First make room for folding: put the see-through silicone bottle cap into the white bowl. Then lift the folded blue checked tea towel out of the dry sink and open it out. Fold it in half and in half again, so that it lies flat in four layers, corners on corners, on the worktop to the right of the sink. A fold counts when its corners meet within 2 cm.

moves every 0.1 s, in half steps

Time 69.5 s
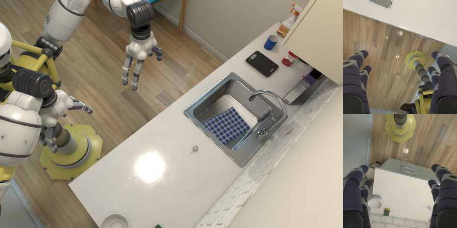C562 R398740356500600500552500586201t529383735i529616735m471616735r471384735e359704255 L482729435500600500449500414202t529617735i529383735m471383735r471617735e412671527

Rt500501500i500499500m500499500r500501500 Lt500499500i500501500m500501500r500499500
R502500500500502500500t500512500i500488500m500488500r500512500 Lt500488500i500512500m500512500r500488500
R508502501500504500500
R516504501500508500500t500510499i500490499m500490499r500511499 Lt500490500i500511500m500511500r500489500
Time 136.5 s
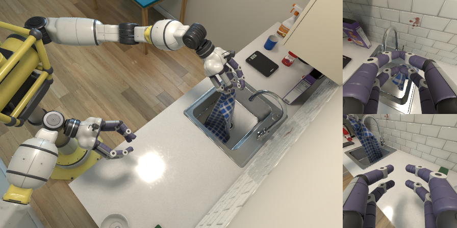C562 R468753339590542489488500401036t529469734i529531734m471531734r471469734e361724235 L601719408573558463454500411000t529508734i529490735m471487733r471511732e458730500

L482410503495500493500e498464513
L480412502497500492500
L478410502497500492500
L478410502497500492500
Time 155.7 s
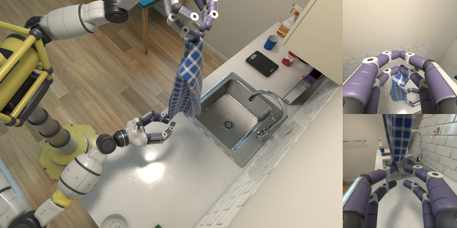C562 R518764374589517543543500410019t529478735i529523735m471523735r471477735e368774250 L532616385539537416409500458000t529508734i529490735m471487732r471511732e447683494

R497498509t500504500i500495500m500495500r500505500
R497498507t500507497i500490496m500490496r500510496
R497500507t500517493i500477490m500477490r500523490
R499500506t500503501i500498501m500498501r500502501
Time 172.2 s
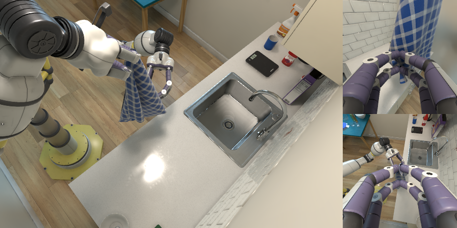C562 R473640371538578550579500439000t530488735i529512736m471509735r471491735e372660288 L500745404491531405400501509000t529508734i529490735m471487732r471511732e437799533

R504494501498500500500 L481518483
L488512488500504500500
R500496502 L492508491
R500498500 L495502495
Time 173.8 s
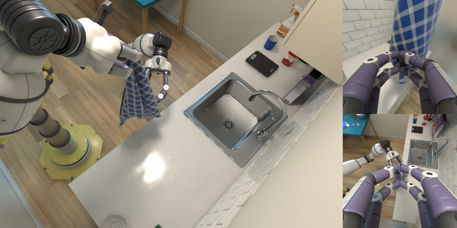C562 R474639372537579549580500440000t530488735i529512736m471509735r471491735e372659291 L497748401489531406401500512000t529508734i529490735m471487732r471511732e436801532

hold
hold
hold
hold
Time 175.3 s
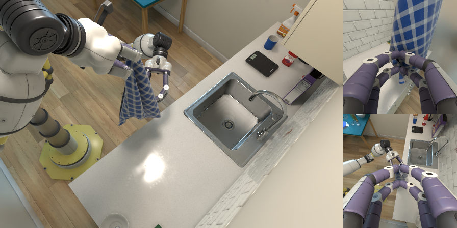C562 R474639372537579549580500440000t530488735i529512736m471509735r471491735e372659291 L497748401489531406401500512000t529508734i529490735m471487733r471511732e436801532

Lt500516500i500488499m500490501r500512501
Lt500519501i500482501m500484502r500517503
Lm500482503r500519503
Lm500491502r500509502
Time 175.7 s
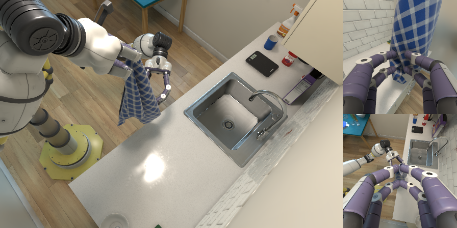C562 R474639372537579549580500440000t530488735i529512736m471509735r471491735e372659291 L497748401489531406401500512028t529527735i529474735m471472734r471528734e436801532

hold
Li500499500m500501500r500499500
hold
hold
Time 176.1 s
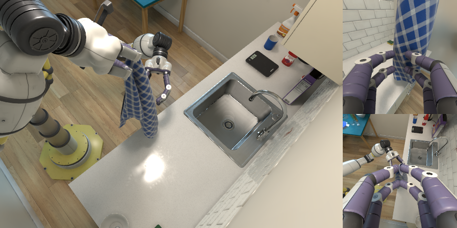C562 R474639372537579549580500440000t530488735i529512736m471509735r471491735e372659291 L497748401489531406401500512030t529528735i529473735m471472735r471529735e436801532

hold
hold
hold
hold
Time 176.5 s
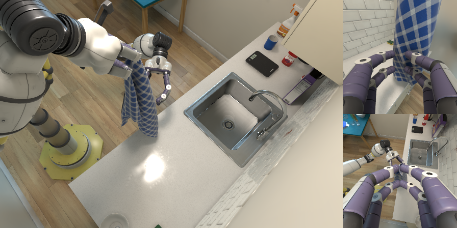C562 R474639372537579549580500440000t530488735i529512736m471509735r471491735e372659291 L497748401489531406401500512030t529528735i529472735m471472735r471529735e436801532

hold
hold
L500500502
L501502506t500503500i500496500m500497500r500502500
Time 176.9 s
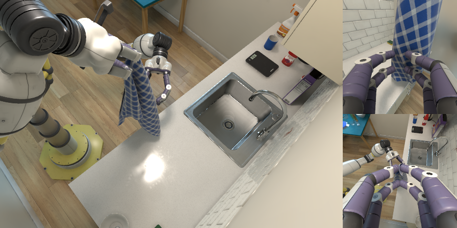C562 R474639372537579549580500440000t530488735i529512736m471509735r471491735e372659291 L497748401489531406401500512030t529528735i529472735m471472735r471529735e436801532

L500506512
L502508520i500497500r500502500
L501512528
L502516536
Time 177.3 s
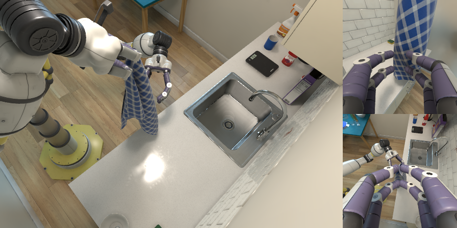C562 R474639372537578549580500440000t530488735i529512736m471509735r471491735e372659291 L497750406489531406401500512036t529531735i529469735m471469735r471531735e435802535

L501518540
L503518540500502500500
L503522538498502500500
L502526536498504500500
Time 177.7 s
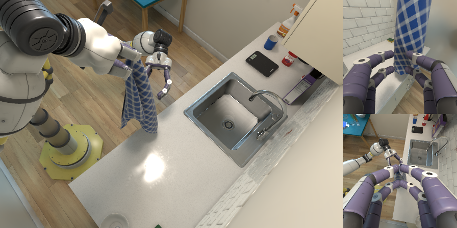C562 R474639371537578549580500440000t530488735i529512736m471509735r471491735e372659291 L498754414488530405401500512037t529531735i529469735m471469735r471531735e431805540

L504532536498504500500
L504538534496506501500
L501542530496508503500
L503544528496508503500
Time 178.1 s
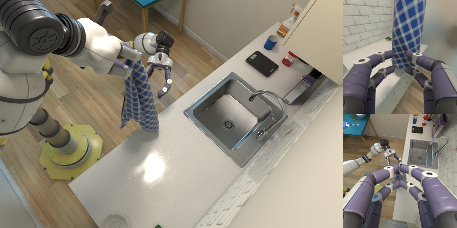C562 R474639372537578549580500440000t530488735i529512736m471509735r471491735e372659291 L498762421484527405401500517037t529531735i529469735m471469735r471531735e427809544

L504540524496506501500
L502538522496506501500
L501528516
L502518512498504500500
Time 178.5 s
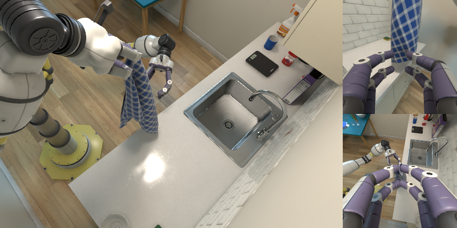C562 R474639372537578549580500440000t530488735i529512736m471509735r471491735e372659291 L499769426481524405402500520037t529531735i529469735m471469735r471531735e424813544

hold
hold
L498500500
hold
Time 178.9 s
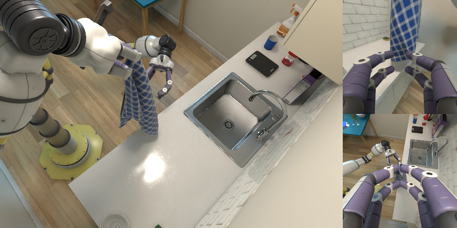C562 R474639372537579549580500440000t530488735i529512736m471509735r471491735e372659291 L498770426480524405402500521037t529531735i529469735m471469735r471531735e424813544

hold
hold
hold
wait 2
R502500500500502500500 L500500498
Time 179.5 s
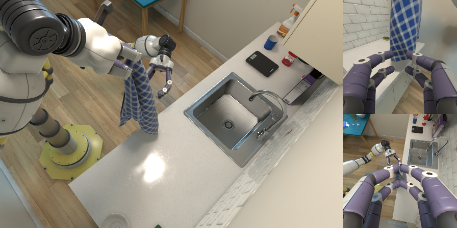C562 R474639372537579549580500440000t530488735i529512736m471509735r471491735e372659291 L498770426480524405402500521037t529531735i529469735m471469735r471531735e424813544

R502500500500504500500 L498500498500498500500
R504500497500506498500 L496500499500496500500
R504498497500508498500 L496500499500494500500
R506498497502510498500 L493498497500494500500
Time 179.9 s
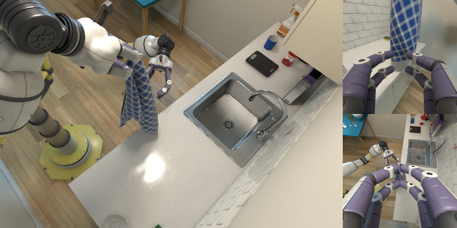C562 R475639371540578548577500436000t530488735i529512736m471509735r471491735e371658290 L498770426482524405402500518037t529531735i529469735m471469735r471531735e422814546

R509500496502512498500 L491500496500494500500
R511500494502514498500 L489502494500492500500
R511498494502516498500 L487502494498490500500
R511498494499518496500 L487500494498488500500
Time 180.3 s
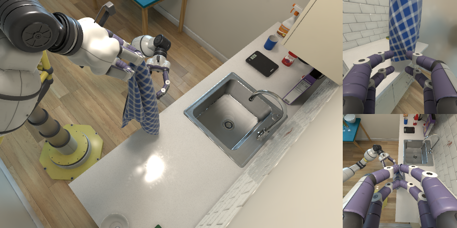C562 R477638370545577544570499429000t530488735i529512736m471509735r471491735e370658288 L496770424488524404401500513037t529531735i529469735m471469735r471531735e419816548

R513500494499520496500 L485500495498486500500
R515500493501524496500 L484500493498486500500
R517498491501524496500 L482500493500484500500
R517498491501524496500 L482500491498484500500
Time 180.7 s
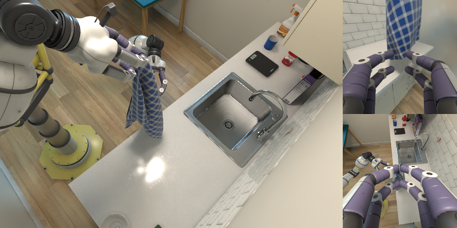C562 R481638368554576536558498418000t530488735i529512736m471509735r471491735e368657286 L493770423498524403400500502037t529531735i529469735m471469735r471531735e413820552

R517498493501524496500 L480500491498484498500
R517498493501526494500 L482502491498486498500
R517500495501526494500 L482500491498486500500
R517500493501526494500 L480500491498486500500
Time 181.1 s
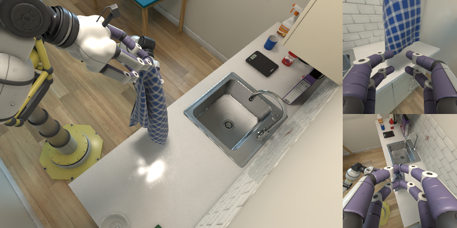C562 R485638366562574526541497409000t530488735i529512736m471509735r471491735e366654286 L490770421510523403401501490037t529531735i529469735m471469735r471531735e406824555

R517500493499524496500 L480500491498486500500
R517498493499524496500e488480514 L482500491498486500500
R519498495501524496500 L482500491498486500500
R519500493501526494500 L480500491500484498500
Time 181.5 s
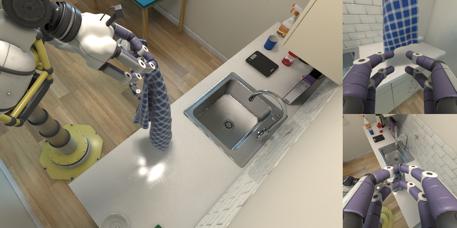C562 R489638364568572515524497403000t529488735i529512736m471509735r471491735e364651289 L487770419521523405402500479037t529531735i529469735m471469735r471531735e401827557

R519500493501526494500 L480500491500484498500e476510512
R517498493499524494500 L482500491498486500500
R517498495499524496500 L482500491498486500500
R519500495499526496500 L479502487498486500500
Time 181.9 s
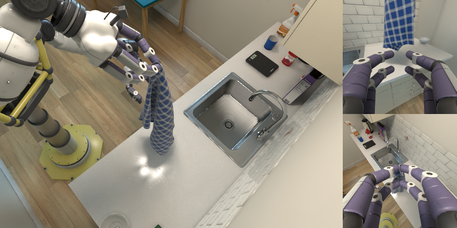C562 R493638362571570502506497400000t529488735i529512736m471509735r471491735e364648294 L483770417532522408406500467037t529531735i529469735m471469735r471531735e396830559

R519500495501526494500 L482500489500486498500
R517498495499526494500 L482500489500486500500
R519498493499526494500 L482500489498486500500
R521500494499526496500 L482500489498484500500
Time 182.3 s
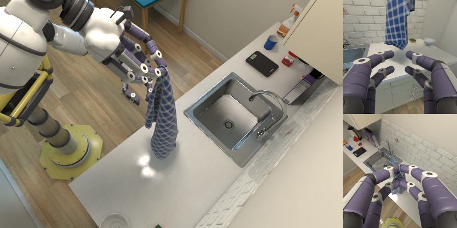C562 R498638359573568489487498401000t529488735i529512736m471509735r471491735e365646302 L480770415542522412410500457037t529531735i529469735m471469735r471531735e392834556

R519500495499524496500 L482500491500484500500
R519500493499524494500 L482500489500486500500
R515498493501524494500 L484500491500488500500
R515500495499520494500 L486500490500488500500
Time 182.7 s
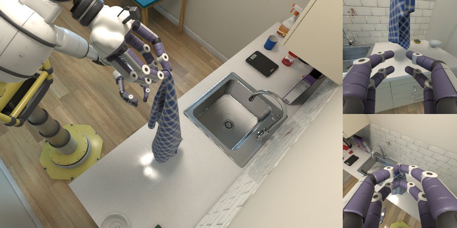C562 R501638358571566477470499405000t529488735i529512736m471509735r471491735e366645311 L477770413552521417415500447037t529531735i529469735m471469735r471531735e389839549

R516500497499518496500 L487500494500490500500
R514500498499516496500 L488500492500492500500
R510498498499514496500 L491500496500492500500
R508500499499510496500 L493500495500494500500
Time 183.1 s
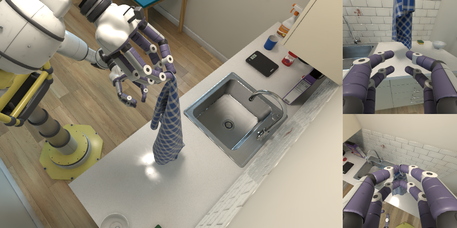C562 R504637357569565469459500409000t529488735i529512736m471509735r471491735e368645320 L475770412558521421419500441037t529531735i529469735m471469735r471531735e387843544

R506500497498508498500 L493500497500496500500
R504500499498506498500 L495500497500496500500
R504500499500504498500
R502500498500502498500
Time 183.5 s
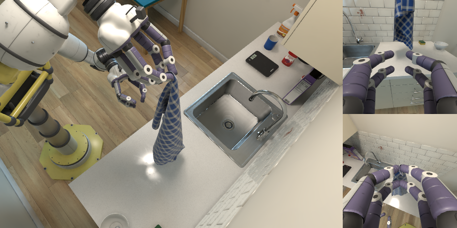C562 R505638356568564465455500411000t529488735i529512736m471509735r471491735e368645323 L474770412560521423421500438037t529531735i529469735m471469735r471531735e386844541

hold
R500500502
hold
hold
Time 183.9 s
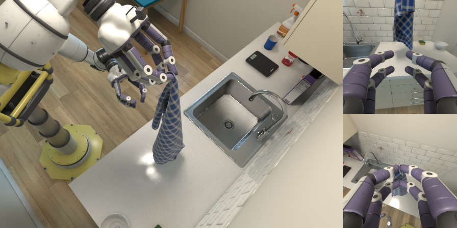C562 R505638356568564465454500411000t529488735i529512736m471509735r471491735e368645323 L474770412560521423421500439037t529531735i529469735m471469735r471531735e386844541

hold
hold
hold
hold
